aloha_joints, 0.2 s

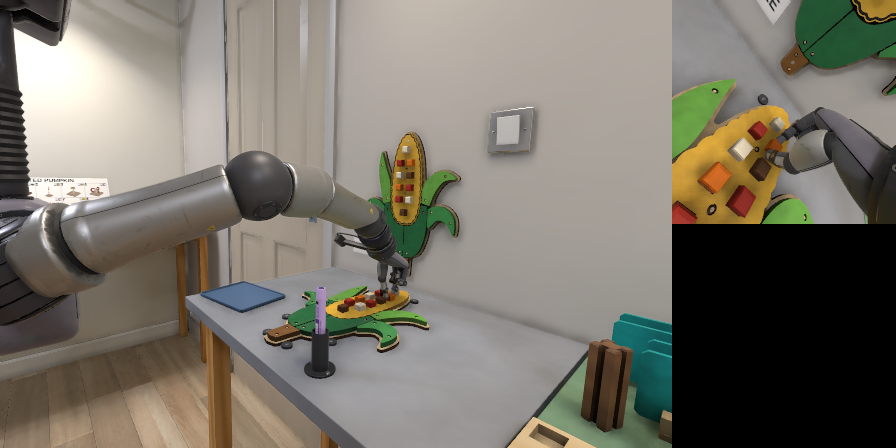R joints 117 27 40 62 -65 -38 25, 684 -193 30, 0 0 -100, 100 3 0, 5, tips 14 27 104, 14 51 105, 6 38 53, -9 36 47. Torso joints 607. Base. Camera 99 -676 286, 65 75 -13, 76 -65 2
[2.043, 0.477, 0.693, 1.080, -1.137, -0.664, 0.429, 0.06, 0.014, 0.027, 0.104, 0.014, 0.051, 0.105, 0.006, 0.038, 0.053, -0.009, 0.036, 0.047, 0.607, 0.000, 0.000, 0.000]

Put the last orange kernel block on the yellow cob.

[2.043, 0.478, 0.693, 1.080, -1.138, -0.664, 0.429, 0.05, 0.014, 0.026, 0.104, 0.014, 0.052, 0.105, 0.006, 0.038, 0.053, -0.009, 0.036, 0.047, 0.607, 0.000, 0.000, 0.000]
